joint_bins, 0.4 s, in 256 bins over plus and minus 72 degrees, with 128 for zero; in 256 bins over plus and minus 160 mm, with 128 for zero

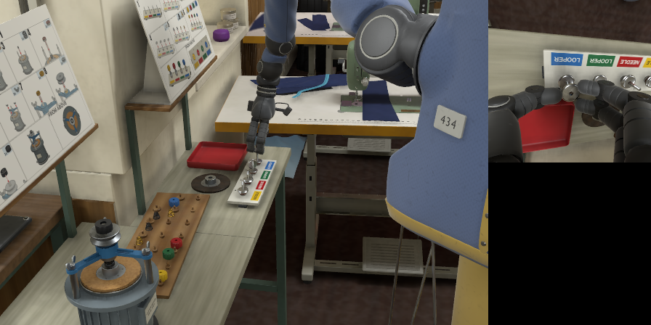R joints 28 122 -131 100 22 22 38, -112 -901 65, 24 2 -97, 76 62 20, 19, tips 0 -22 158, 15 20 161, -15 19 160. Torso joints 746. Base. Camera 1063 538 936, -55 -71 -44, -78 63 -4

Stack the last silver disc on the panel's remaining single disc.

130 126 126 127 128 127 128 7 128 128 128 128 128 128 128 128 128 128 128 128 128
